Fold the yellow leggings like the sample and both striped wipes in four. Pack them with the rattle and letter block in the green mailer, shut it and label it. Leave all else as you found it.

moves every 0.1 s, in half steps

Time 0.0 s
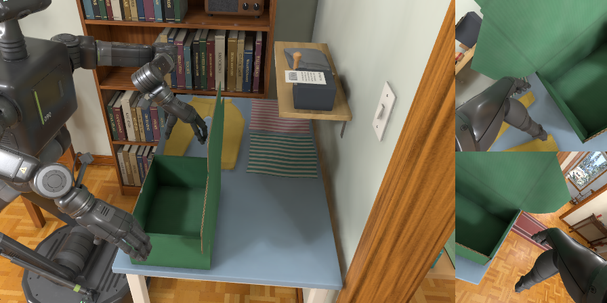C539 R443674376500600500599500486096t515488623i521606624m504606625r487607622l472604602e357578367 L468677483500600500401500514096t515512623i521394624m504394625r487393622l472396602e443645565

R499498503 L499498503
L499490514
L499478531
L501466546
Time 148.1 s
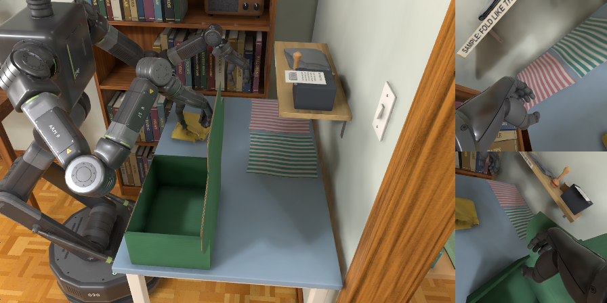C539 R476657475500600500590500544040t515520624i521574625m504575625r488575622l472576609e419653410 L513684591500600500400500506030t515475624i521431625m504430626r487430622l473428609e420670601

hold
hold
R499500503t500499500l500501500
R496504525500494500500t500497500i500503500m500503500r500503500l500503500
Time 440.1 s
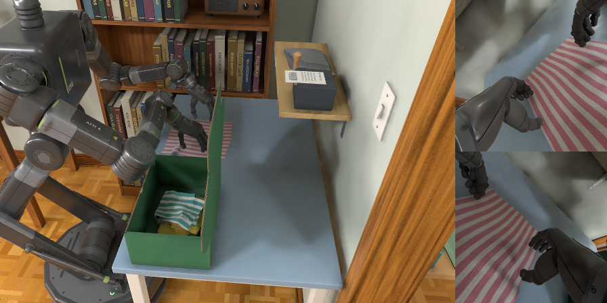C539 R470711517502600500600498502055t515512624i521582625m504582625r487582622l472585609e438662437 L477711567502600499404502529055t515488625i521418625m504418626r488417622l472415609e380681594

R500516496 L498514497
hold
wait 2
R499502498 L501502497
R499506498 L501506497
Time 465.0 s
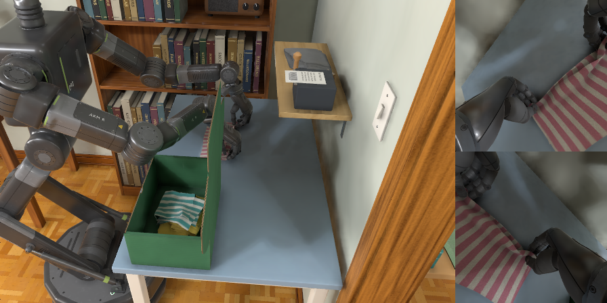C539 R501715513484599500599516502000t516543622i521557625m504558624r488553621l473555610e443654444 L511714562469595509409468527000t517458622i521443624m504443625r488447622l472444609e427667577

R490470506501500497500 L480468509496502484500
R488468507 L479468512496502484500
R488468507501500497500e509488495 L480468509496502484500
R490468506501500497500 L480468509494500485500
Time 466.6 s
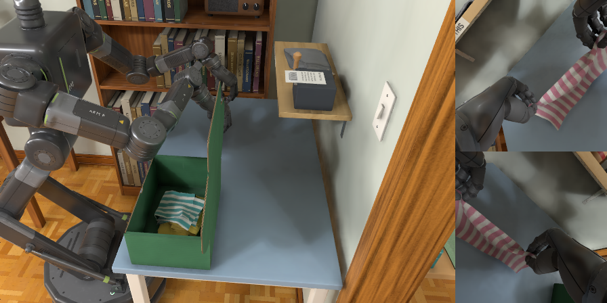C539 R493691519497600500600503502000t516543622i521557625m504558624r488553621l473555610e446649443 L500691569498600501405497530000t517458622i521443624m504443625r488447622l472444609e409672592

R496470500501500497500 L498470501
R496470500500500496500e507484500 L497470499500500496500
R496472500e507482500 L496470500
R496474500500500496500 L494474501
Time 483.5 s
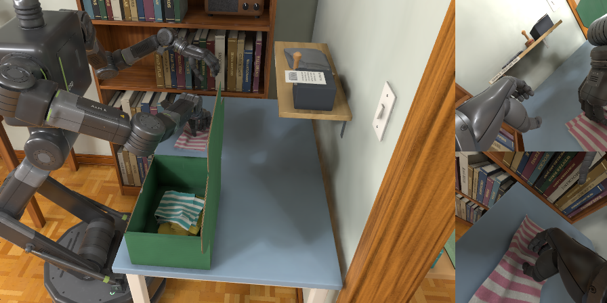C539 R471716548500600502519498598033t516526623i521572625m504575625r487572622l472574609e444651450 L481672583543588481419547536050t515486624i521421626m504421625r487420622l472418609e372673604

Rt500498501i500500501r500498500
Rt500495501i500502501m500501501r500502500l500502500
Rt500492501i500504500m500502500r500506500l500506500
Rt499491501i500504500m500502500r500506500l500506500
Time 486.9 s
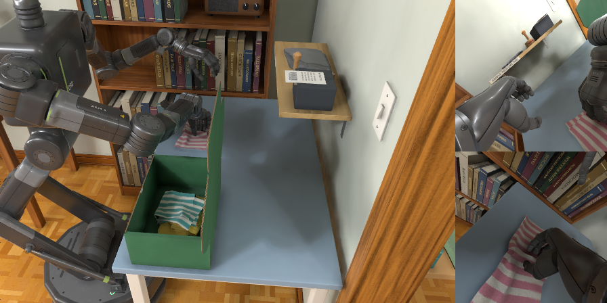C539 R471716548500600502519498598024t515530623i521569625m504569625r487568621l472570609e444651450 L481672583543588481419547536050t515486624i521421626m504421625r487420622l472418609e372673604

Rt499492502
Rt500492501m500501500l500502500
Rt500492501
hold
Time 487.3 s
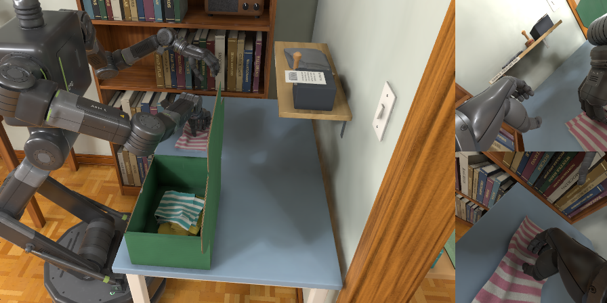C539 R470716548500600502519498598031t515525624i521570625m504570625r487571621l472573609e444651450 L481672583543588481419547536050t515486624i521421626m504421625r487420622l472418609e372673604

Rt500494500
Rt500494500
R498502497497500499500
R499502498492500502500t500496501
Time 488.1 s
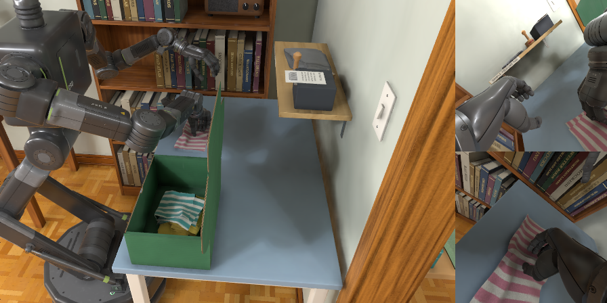C539 R470716548499600497519503598024t516528623i521567624m504568624r487566622l472567609e444650453 L481672583543588481419547536050t515486624i521421626m504421625r487420622l472418609e372673604

Rt500509498i500495499m500497500r500498500
Rt500505499i500496500m500497500r500497500l500498500
Rt500504499m500497500l500497500
Rt500502500i500497500r500497500
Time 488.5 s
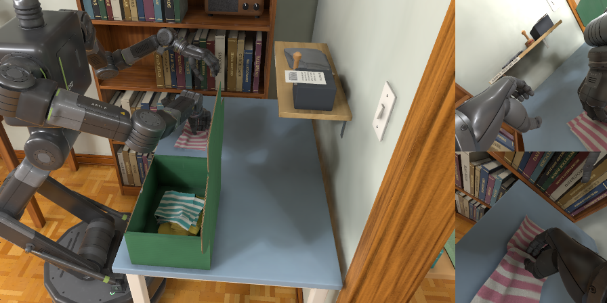C539 R470716548499600497519503598013t516535622i521563624m504565624r487563621l472565609e444650453 L481672583543588481419547536050t515486624i521421626m504421625r487420622l472418609e372673604

Rt500499501i500498500r500497500l500497500
R500500496t500497501i500499500
Rt500497501i500501500m500500501r500499500
Rt499496501i500502501m500501501r500503500l500502500
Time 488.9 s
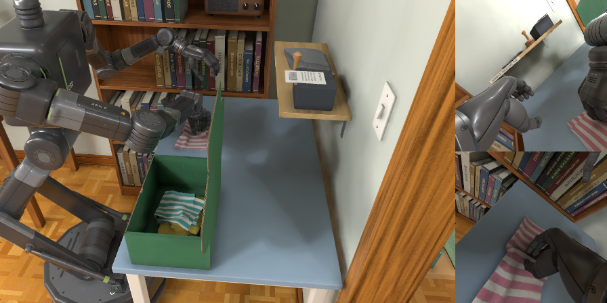C539 R470716547499600497519503598015t516533623i521562624m504564624r487560622l472562609e444650452 L481672583543588481419547536050t515486624i521421626m504421625r487420622l472418609e372673604

Rt499495502i500504501m500502501r500506500l500506500
Rt499495501i500504501r500506500l500506500
R500502496t500498501i500503501m500501501r500503500l500503500
Ri500503501
hold
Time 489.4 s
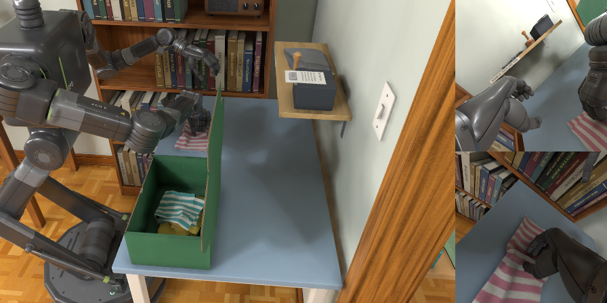C539 R470716547499600497519503598020t515529624i521564625m504565625r487566622l472568609e444650452 L481672583543588481419547536050t515486624i521421626m504421625r487420622l472418609e372673604

Ri501503501
Rt500501500i501501501m500499501r500498500l500498500
R500502496
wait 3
Ri500502500
hold
hold
R500502496500500500500t500503500i500499500m500499500r500495500l500495500
R501502495502500499500t501509498i500495499m500497499r500494500l500494500
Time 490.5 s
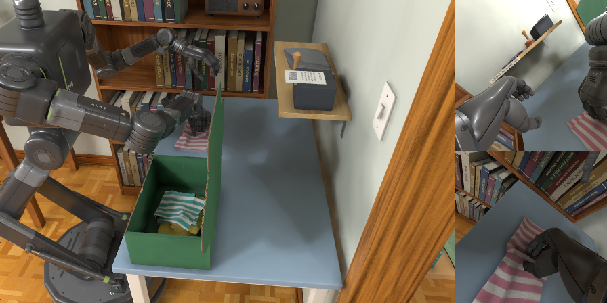C539 R470716547499600497519503598019t515530625i521564625m504564626r487563622l472565609e444650452 L481672583543588481419547536050t515486624i521421626m504421625r487420622l472418609e372673604

Rt501514496i499493498m500496498
R500502496m500496499r500497500l501497500
Rt500504499m500498500
Rt501506498i500496499m500498500
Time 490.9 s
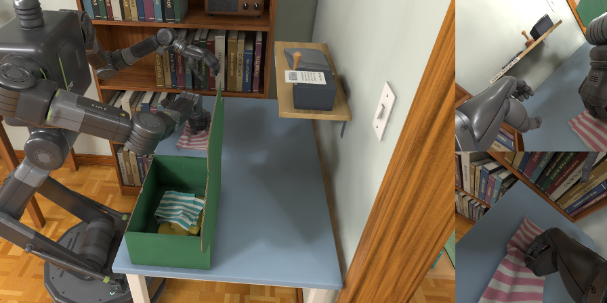C539 R470716547500600498519502598006t515539622i520560624m504560624r487558622l473559609e444650451 L481672583543588481419547536050t515486624i521421626m504421625r487420622l472418609e372673604

Rt501507498i500495499r500499500l500499500
Rr500499500
Rt501505499m500498500r500498500l500499500
Rt501506498i500494499l500499500
Rt501507498m500498500l500498500
Ri500493498m500498499r500499500
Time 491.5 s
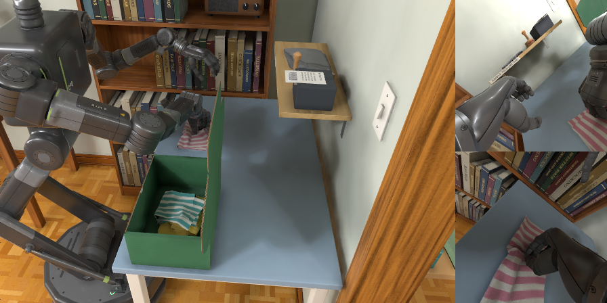C539 R470716547500600498519502598001t516542622i521558625m504558625r487555622l473557610e444650451 L481672583543588481419547536050t515486624i521421626m504421625r487420622l472418609e372673604

Rt501507498m500497499r500498500l500498500
Ri500493498
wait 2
Rt501507498r500499500l500499500
hold
Ri499493498m500497499
Rt501508497
Rr500499500l500499500
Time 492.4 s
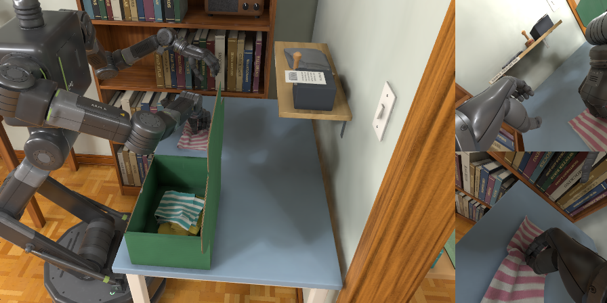C539 R470716547500600498519502598000t515542622i521557625m504556624r487553622l472555609e444650451 L481672583543588481419547536050t515486624i521421626m504421625r487420622l472418609e372673604

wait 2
R501498497
R501492497
R502488499
R500486500i500493498
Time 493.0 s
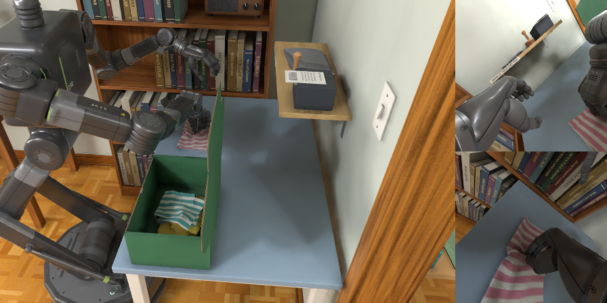C539 R470715547499600498519502598000t515544622i521556625m504555624r487552622l472554609e445650451 L481672583543588481419547536050t515486624i521421626m504421625r487420622l472418609e372673604

R499482498m500498500
R499480498
R499478498t501507498r500499500l500499500
R499478498m500498499
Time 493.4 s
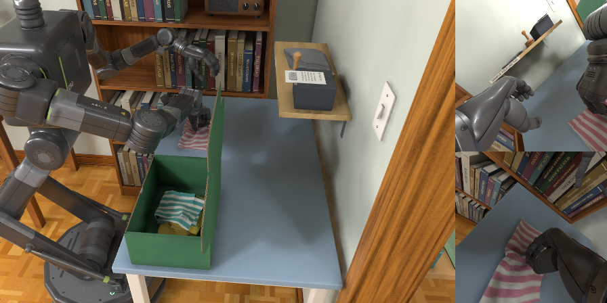C539 R470712547500600498519502598000t515544622i521555625m504554624r487552622l472554610e446648450 L481672583543588481419547536050t515486624i521421626m504421625r487420622l472418609e372673604

R499478498t501508497
R499478498i499493497m500497499r500499500
R499478498
R499480498
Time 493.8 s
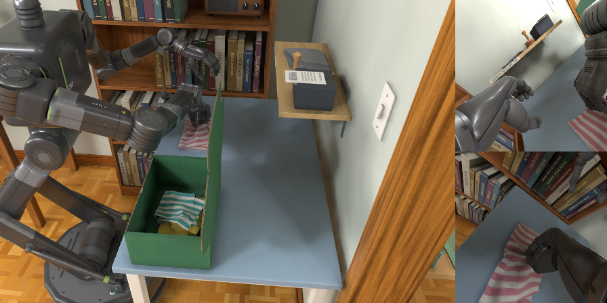C539 R470708547500600498519502598000t515544622i521555625m504554624r487550622l472553609e446646449 L481672583543588481419547536050t515486624i521421626m504421625r487420622l472418609e372673604

R499488498
R499494498
hold
hold
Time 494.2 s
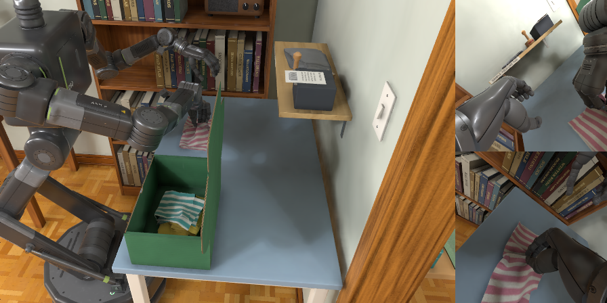C539 R470706547500600498519502598000t515544622i521555625m504554624r487550622l472553609e447646449 L481672583543588481419547536050t515486624i521421626m504421625r487420622l472418609e372673604

hold
R499504498
R499512498
R499516498
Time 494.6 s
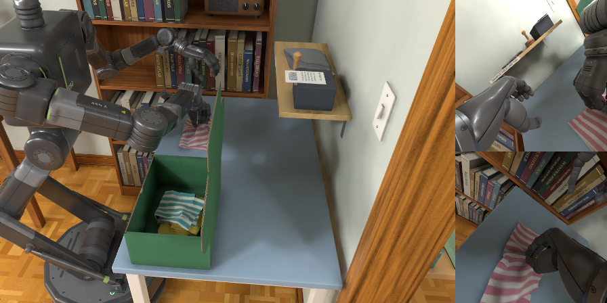C539 R470708547499600498519502598000t515544622i521555625m504554624r487550622l472553609e447646449 L481672583543588481419547536050t515486624i521421626m504421625r487420622l472418609e372673604

R499514498
R499514498
R499514498
R499514498
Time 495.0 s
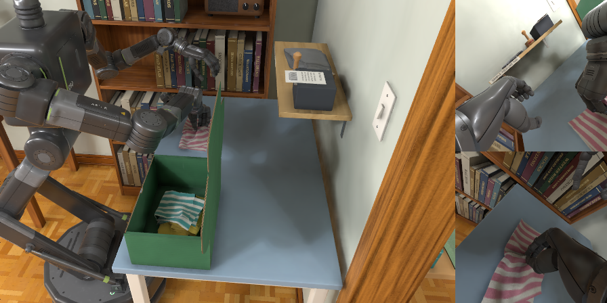C539 R470711547500600498519502598000t515544622i521555625m504554624r487550622l472553609e446648450 L481672583543588481419547536050t515486624i521421626m504421625r487420622l472418609e372673604

R500514500
R500516500
R497514499i500494498m501498499
Rt501501499i500499499m500503500r500505501l499505500
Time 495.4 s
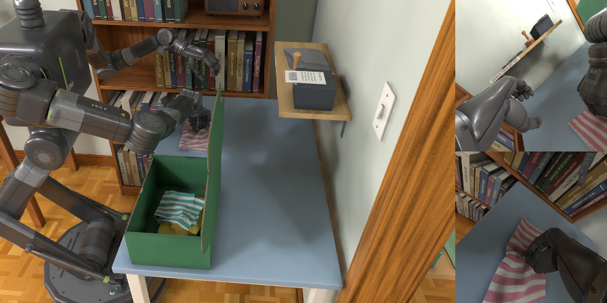C539 R470714547499600498519502598000t515544622i521555625m504554625r487550622l472553609e445650451 L481672583543588481419547536050t515486624i521421626m504421625r487420622l472418609e372673604

R499500498t500488502i500509501m500511501r500515501l498512501
Rt500479503i500516501m500515501r500519501l499518500
Rt500480502i500515501m500514501r500513499l501513500
Rm500508500r500509499l501508499
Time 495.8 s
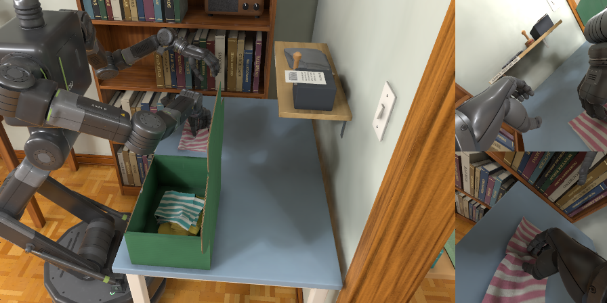C539 R470714547500600498519502598030t515525625i521570626m504570626r487569622l472570610e445650451 L481672583543588481419547536050t515486624i521421626m504421625r487420622l472418609e372673604

Rl501505499
hold
hold
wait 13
Rt500498500i500502500m500502500r500502500l500502500
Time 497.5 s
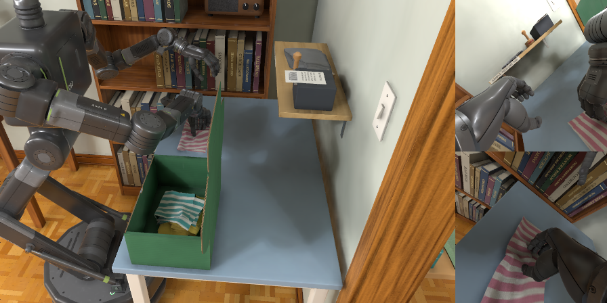C539 R470714547500600498519502598035t515522624i521572626m504572625r487573622l472574609e445650451 L481672583543588481419547536050t515486624i521421626m504421625r487420622l472418609e372673604

Rt500492500i500508500m500508500r500507500l501506500
R499496498t500487500i500513500m500513500r500512500l500512500
R500494500t500484500i500516500m500516500r500515500l500515499
R500492500t500486500i500513500m500513500r500513500l500512498
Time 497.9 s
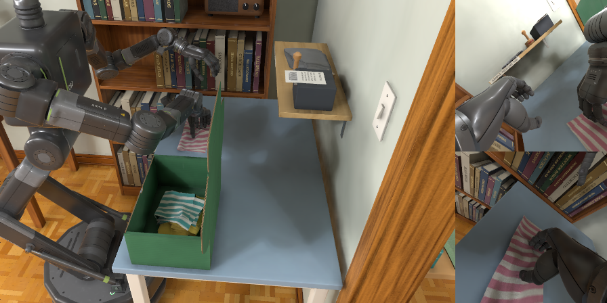C539 R470714547500600498519502598065t515507625i521587626m504587625r487587622l472590609e445650451 L481672583543588481419547536050t515486624i521421626m504421625r487420622l472418609e372673604

hold
R499494498
R500494500l500501500
R500494500
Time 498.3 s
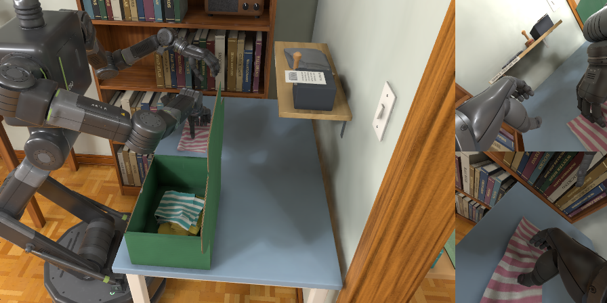C539 R471713547500600498519502598076t515501624i521592626m504592625r487592622l472594607e445649451 L481672583543588481419547536050t515486624i521421626m504421625r487420622l472418609e372673604

R498494501
R499494498
R499492498
R499494498
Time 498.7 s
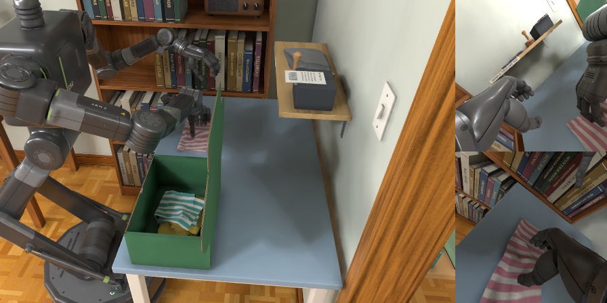C539 R471712547500600498519502598076t515501624i521592626m504592625r487592622l472594607e445649451 L481672583543588481419547536050t515486624i521421626m504421625r487420622l472418609e372673604

R500494500
R500494500
hold
hold
hold
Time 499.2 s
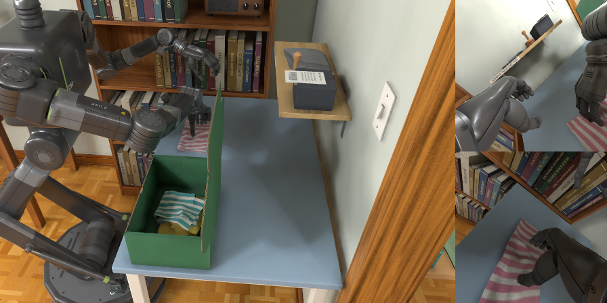C539 R471711548500600498519502598076t515501624i521592626m504592625r487592622l472594607e445649451 L481672583543588481419547536050t515486624i521421626m504421625r487420622l472418609e372673604

R497502499502500499500t500497500i500503500m500503500r500504500l500503499
R497504499502498499500
R496506498t500498500
R499506498503498501500e501498502
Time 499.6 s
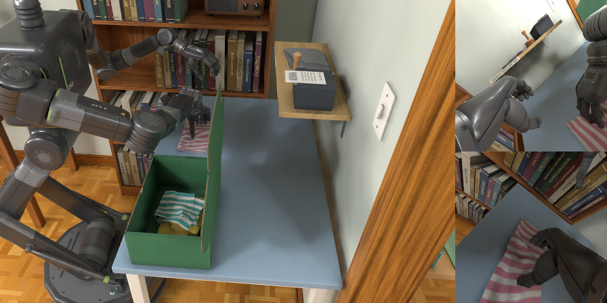C539 R470713548500600499518501598082t515498624i521595626m504595625r487596622l472597606e445649451 L481672583543588481419547536050t515486624i521421626m504421625r487420622l472418609e372673604

R499508498
R501508497
R499508498
R497508499
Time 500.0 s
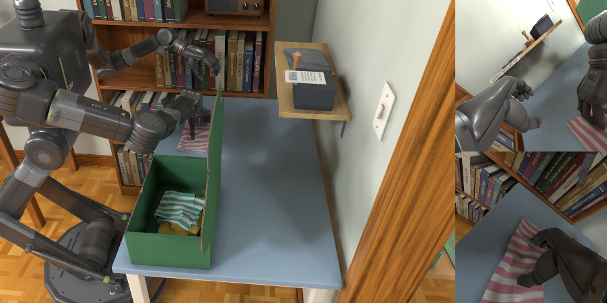C539 R470714548499600500517500598082t515498624i521595626m504595625r487596622l472597606e445650451 L481672583543588481419547536050t515486624i521421626m504421625r487420622l472418609e372673604

R497508499
R499508498
hold
hold
Rt500502500m500499500r500499500l500499501
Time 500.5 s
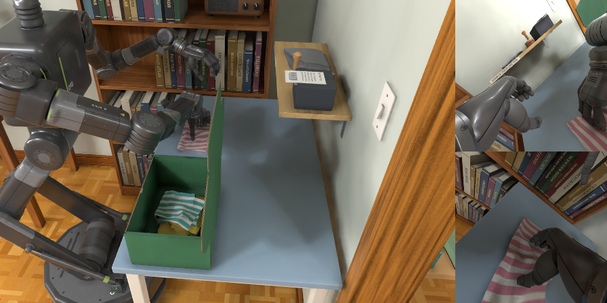C539 R470716548500600500517500598082t515498624i521595626m504595625r487596622l472597606e444650452 L481672583543588481419547536050t515486624i521421626m504421625r487420622l472418609e372673604

Rt500503500r500495500l500496502
Rt500509501i500497500m500497500r500494500l500496502
Rt500514501i500494500m500495500r500495500l500496502
Rr500497500
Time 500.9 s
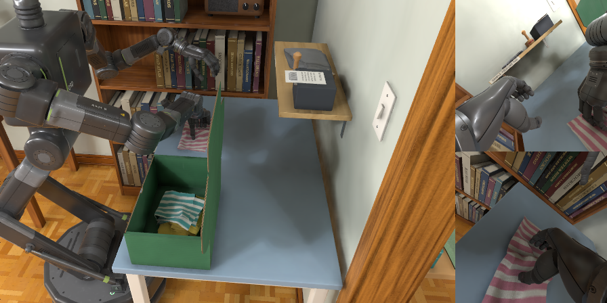C539 R470716548500600500517500598072t515505625i521592626m504593625r487590622l472592608e444650452 L481672583543588481419547536050t515486624i521421626m504421625r487420622l472418609e372673604

R498502497t500506500r500497500l500497501
Rt500501499m500497500r500496500l500497501
R499502498i500499500
Rt500497500i500501500m500499500r500501500l500501500
Rt500494500i500502500m500502501r500505500l500504498
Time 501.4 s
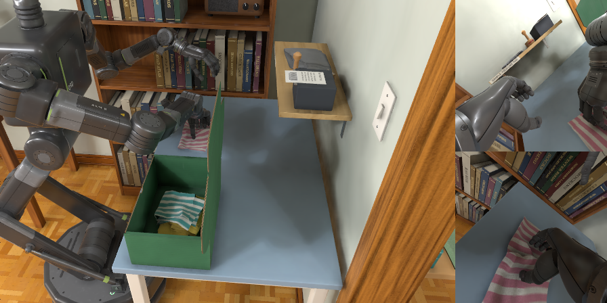C539 R470716548500600500517500598065t515509625i521589626m504589625r487586622l472588609e444650452 L481672583543588481419547536050t515486624i521421626m504421625r487420622l472418609e372673604

Rt500492500i500503500m500503501r500506500l500505498
Rm500503500
Ri500502499m500504500
hold
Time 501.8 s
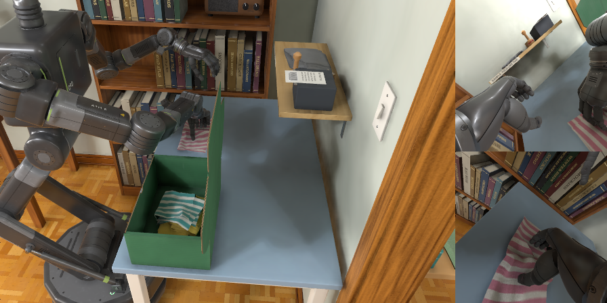C539 R470716548500600500517500598075t515502625i521592626m504591625r487592622l473591609e444650452 L481672583543588481419547536050t515486624i521421626m504421625r487420622l472418609e372673604

hold
Rt500501500i500498500m500500501r500498500l500501500
Rt500506500i500495500m500498500r500494500l500497501
Rt501512500i500492501m500496500r500494500
Rt501512500i500493501m500495500r500495500l500496501
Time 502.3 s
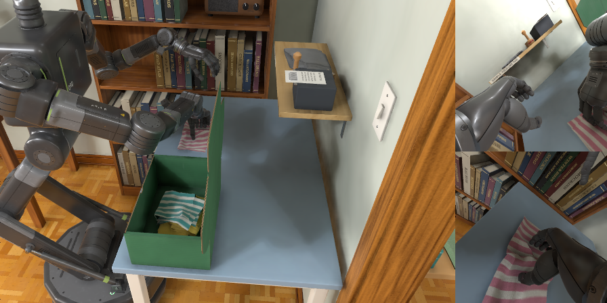C539 R470716548500600500517500598068t515506625i521588625m504591625r487587622l473589609e444650452 L481672583543588481419547536050t515486624i521421626m504421625r487420622l472418609e372673604

Rt500507500i500495500m500495500r500495500l500495500
Ri500496500m500495500r500494500l500494500
hold
Rt500498500i500501500m500500501r500501500l500502500
